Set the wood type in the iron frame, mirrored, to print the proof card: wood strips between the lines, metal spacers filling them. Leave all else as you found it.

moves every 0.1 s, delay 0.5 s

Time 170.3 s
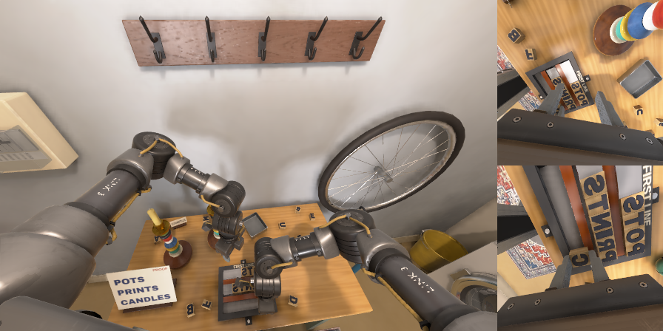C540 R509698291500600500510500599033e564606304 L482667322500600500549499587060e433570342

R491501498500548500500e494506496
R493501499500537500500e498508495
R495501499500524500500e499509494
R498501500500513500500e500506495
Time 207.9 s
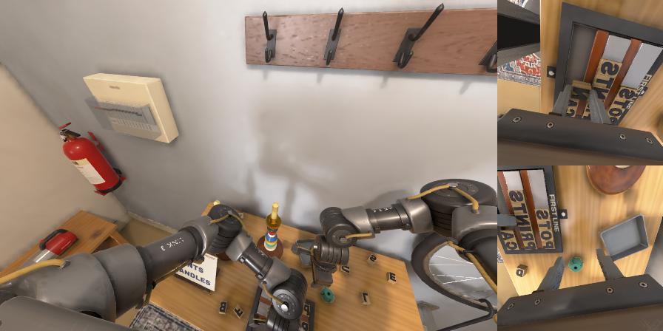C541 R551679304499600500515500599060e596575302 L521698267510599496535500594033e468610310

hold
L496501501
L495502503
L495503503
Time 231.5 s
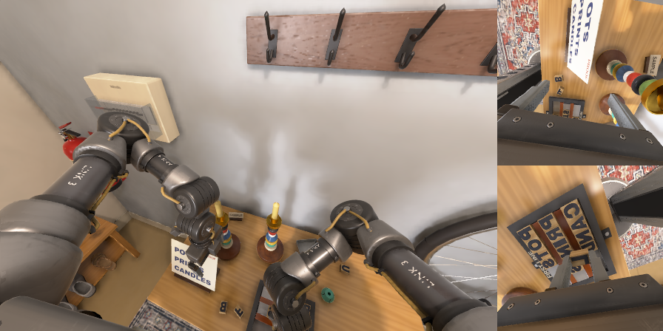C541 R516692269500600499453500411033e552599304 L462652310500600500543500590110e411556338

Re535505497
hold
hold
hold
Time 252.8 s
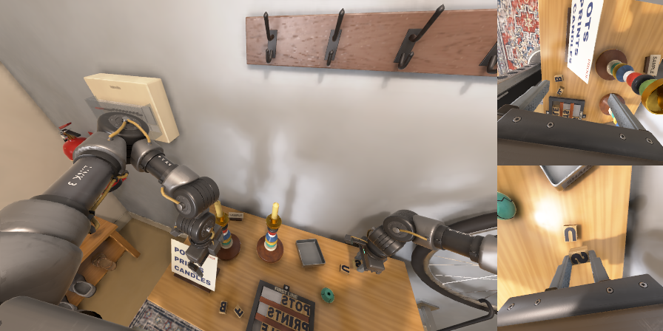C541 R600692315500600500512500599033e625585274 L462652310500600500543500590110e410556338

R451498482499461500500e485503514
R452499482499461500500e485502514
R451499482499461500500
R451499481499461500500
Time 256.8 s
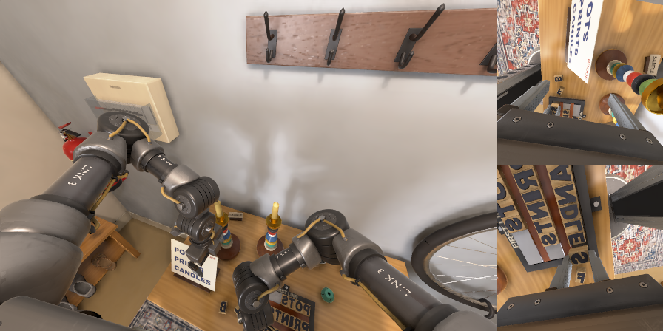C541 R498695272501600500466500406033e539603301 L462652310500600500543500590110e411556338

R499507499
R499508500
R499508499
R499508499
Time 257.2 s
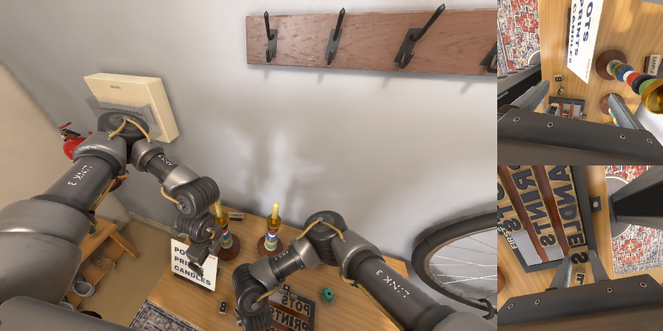C541 R499696272501600500466501406033e538604300 L462652310500600500543500590110e411556338

R499507499
R500507500
R501506500
R501504500
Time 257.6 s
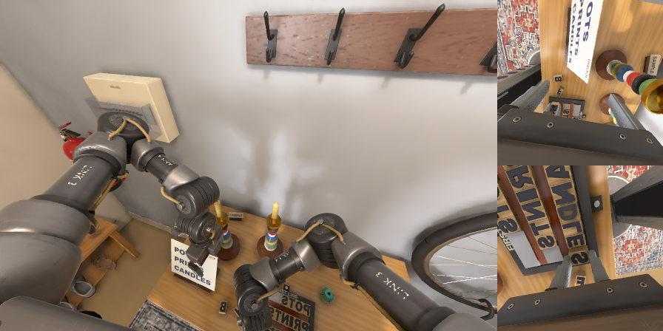C541 R499699272501600500466501406033e539606299 L462652310500600500543500590110e411556338

R500503500
R500503500
hold
R499503500
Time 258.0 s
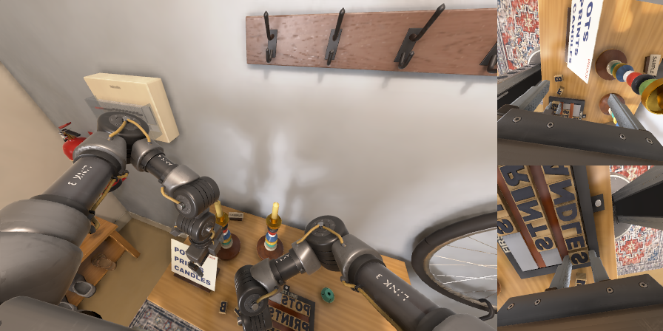C541 R499701272501600500466501406033e540607299 L462652310500600500543500590110e411556338

hold
hold
R499502500500500500510
R499502500500500500508
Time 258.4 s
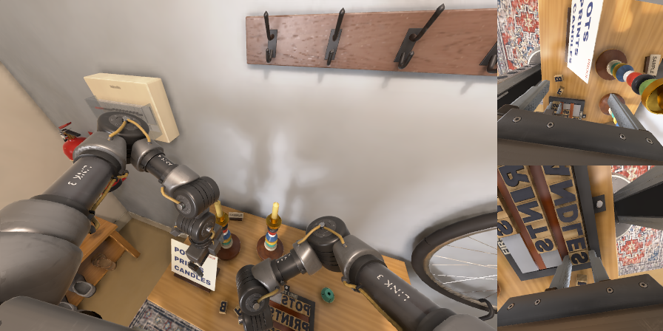C541 R499701272501600500466500406033e540607299 L462652310500600500543500590110e411556338

hold
R499501499
hold
R499495499
R499486499
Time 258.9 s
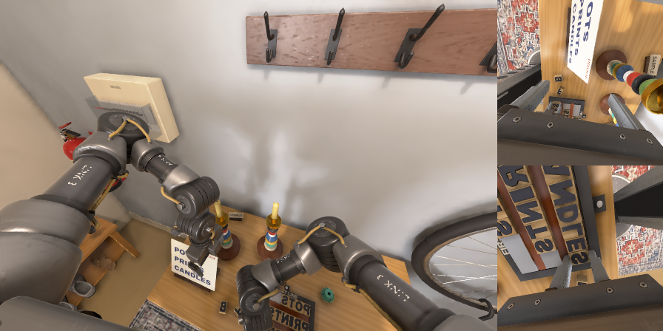C541 R499702272501600500465500406033e541608299 L462652310500600500543500590110e411556338

R506475502
R517467506500499500540
R527466510500499500540
R532469511499500500540
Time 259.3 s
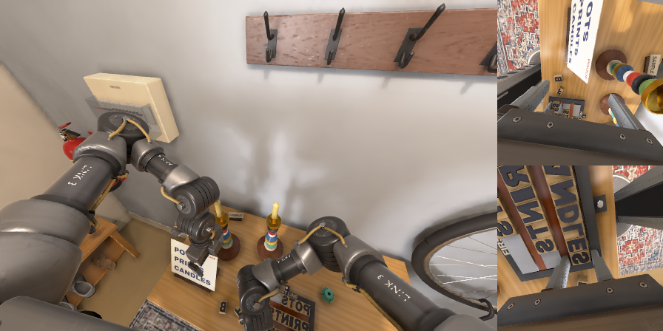C541 R500702272501600500465500406041e540607299 L462652310500600500543500590110e411556338

R529476509499500500540
R523481507500500500540
R515487504500500499538
R508492503
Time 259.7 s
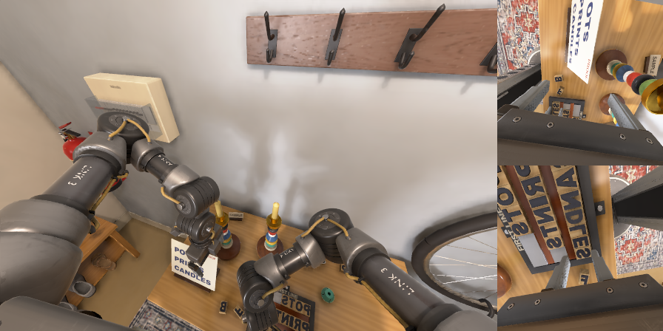C541 R504691274500600501466501406041e546598304 L462652310500600500543500590110e411556338

R504496501
hold
R500500499500500500500
hold
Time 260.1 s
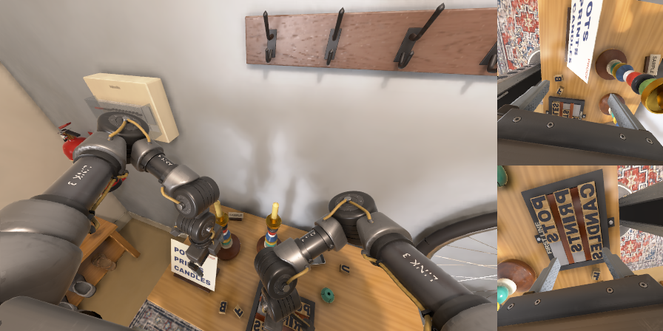C541 R515681278499600500466500406094e555590308 L462652310500600500543500590110e410556338

hold
hold
hold
hold
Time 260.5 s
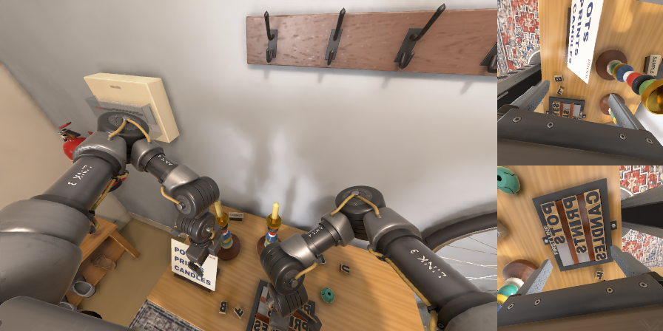C541 R517679279500600500466500406110e557589309 L462652310500600500543500590110e411556338

hold
hold
hold
hold
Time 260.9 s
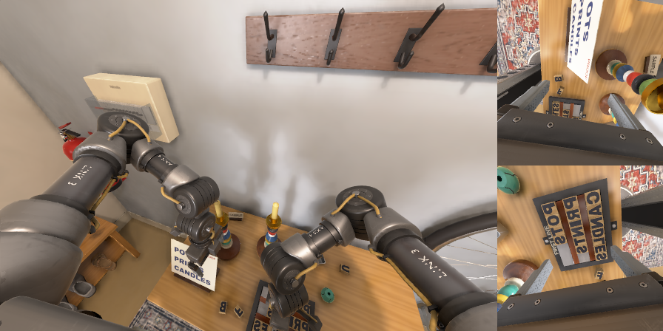C541 R517679279500600500466500406110e557589309 L462652310500600500543500590110e411556338

hold
hold
hold
hold
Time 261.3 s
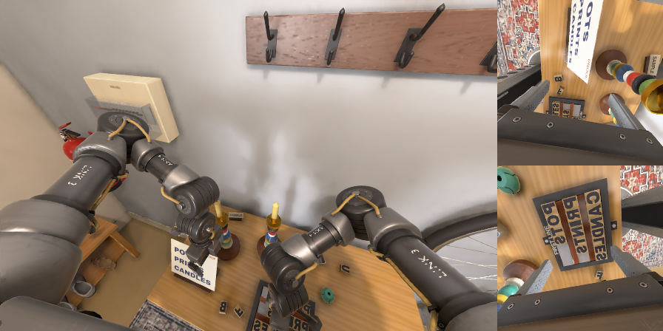C541 R517679279500600500466500406110e557589309 L462652310500600500543500590110e411556338

hold
hold
hold
hold
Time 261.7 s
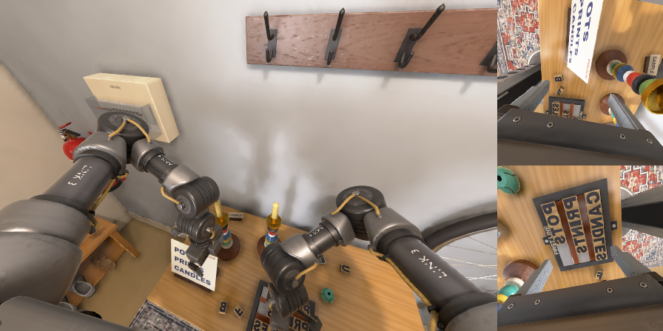C541 R517679279500600500466500406110e557589309 L462652310500600500543500590110e411556338

done
